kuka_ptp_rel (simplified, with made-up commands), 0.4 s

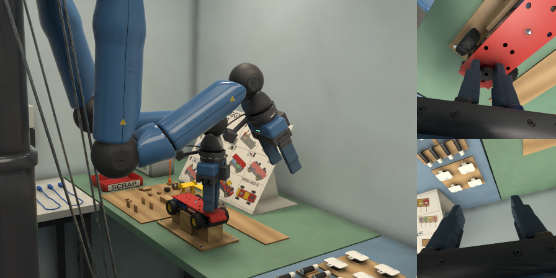R joints 11 -11 134 2 -93 -3, 439 -281 259, 50 -7 -87, 14 99 0, 68. L joints -43 9 86 0 -96 -15, 386 -65 95, 0 0 -100, 84 54 0, 21. Torso joints 796. Base. Camera -414 -1189 595, 56 80 -23, 82 -57 2

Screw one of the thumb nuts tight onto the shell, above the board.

L: PTP_REL {A1 0.07, A2 -0.01, A3 -0.01, A4 0.04, A5 0.06, A6 -51.25}
L: GRIP(0.0)
